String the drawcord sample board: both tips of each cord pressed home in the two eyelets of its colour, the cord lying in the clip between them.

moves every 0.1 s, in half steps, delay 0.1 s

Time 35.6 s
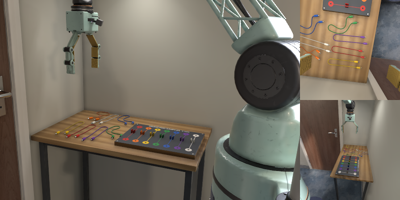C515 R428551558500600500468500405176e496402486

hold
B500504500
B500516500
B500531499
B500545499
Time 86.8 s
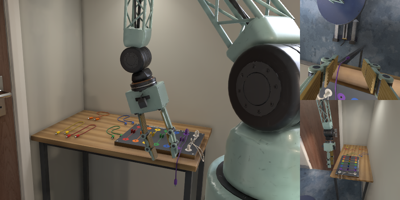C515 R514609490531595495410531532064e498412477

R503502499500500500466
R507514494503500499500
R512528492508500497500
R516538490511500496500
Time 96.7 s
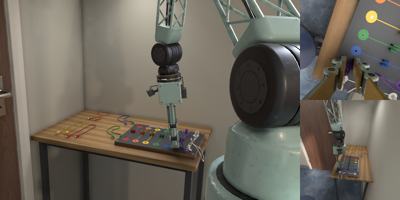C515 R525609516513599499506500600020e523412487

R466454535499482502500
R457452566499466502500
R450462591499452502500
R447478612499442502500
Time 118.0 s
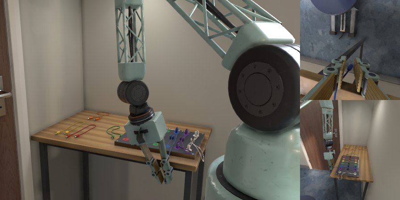C515 R516635492535594505412531536022e484438491

hold
R500500500
hold
R500500500500500500478
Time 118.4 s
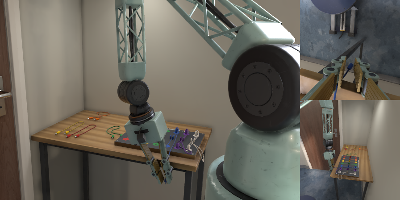C515 R516635492535594505412531536022e484438491

hold
R500500500
hold
hold
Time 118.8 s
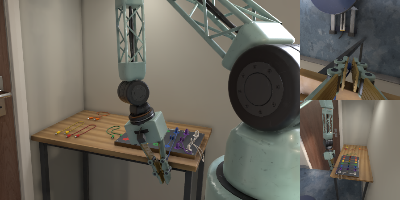C515 R516635492535594505412531536010e484438491

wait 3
R497494492
R493484481
R483466464503498499500
R473448453503498499500
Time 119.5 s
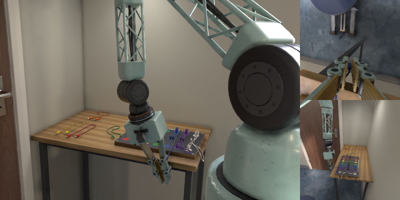C515 R515634490535594505412531536009e483436490

R461428450503498499500
R459416455498498499500
R465422466493500501500
R472434479488500501500
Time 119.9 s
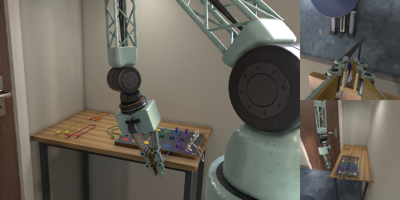C515 R508619481534593509411529535009e479422474

R479442488486502502500
R484442493483502503500
R489440500482500505500
R493442501482500505500
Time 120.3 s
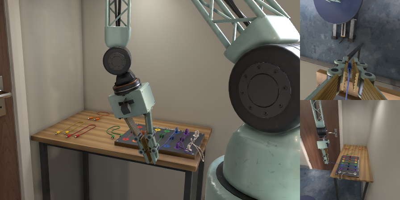C515 R503606478533594502411530533009e485409464

R497454503485502504500
R497476503485502504500
R497516501
R497550497493500501500
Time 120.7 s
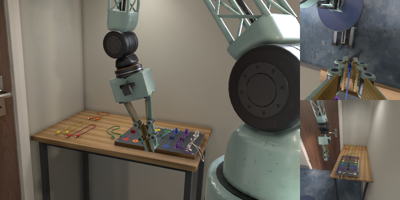C515 R502596478530595493409530530009e494401461

R497568497
R500564500
R502550505
R502536510
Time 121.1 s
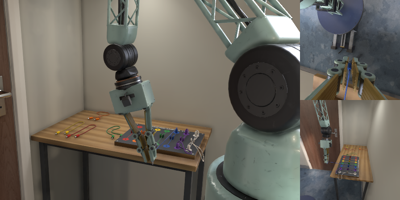C515 R501608478530595489410532529009e489412470

R505512518
R512492523504504502500
R526470525504514502500
R541454525507524503500
